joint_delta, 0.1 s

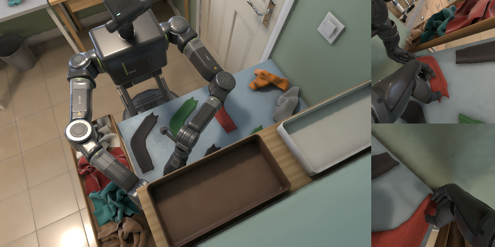R joints 104 19 -105 47 -92 49 -155, 749 -166 47, 0 0 -100, 99 14 0, 43, tips 15 18 124, 21 76 125, 4 76 125, -12 77 122, -28 79 109. L joints 86 13 -72 77 73 -65 2, 581 -62 43, 0 1 -100, -53 85 1, 44, tips 15 -17 125, 21 -76 125, 4 -76 125, -12 -77 122, -28 -78 109. Torso joints 193. Base. Camera 807 -83 1043, -37 15 -92, 44 90 -3

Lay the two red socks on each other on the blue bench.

R481480506454508489472499t500499500i500500500m500499500l500500500 L493493497490493509497499t500500500i500500500m500501500r500500500l500500500 B500500500
